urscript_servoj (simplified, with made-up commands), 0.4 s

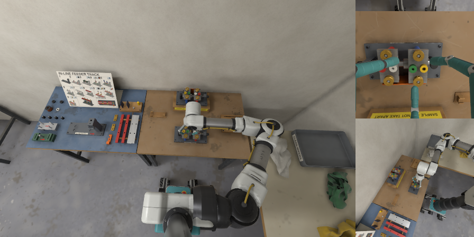R joints 78 37 -93 124 75 -85 28, 461 -47 164, 2 4 -100, 50 86 5, 64, tips 0 -39 200, 33 19 200, -33 19 200. Torso joints 482. Base. Camera 41 -3 1167, 45 3 -89, 5 -100 0
servoj([1.3642, 0.6406, -1.6261, 2.1631, 1.3094, -1.4769, 0.4893])
rq_move(161)
set_thumb([0.000, -0.039, 0.200])
set_index([0.033, 0.019, 0.200])
set_middle([-0.033, 0.019, 0.200])
set_torso([0.482])
set_base([0.000, 0.000, 0.0000])

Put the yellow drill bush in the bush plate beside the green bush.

servoj([1.4598, 0.7683, -1.5567, 2.3291, 1.4494, -1.5437, 0.5136])
rq_move(150)
set_thumb([0.000, -0.043, 0.200])
set_index([0.037, 0.021, 0.200])
set_middle([-0.037, 0.021, 0.200])
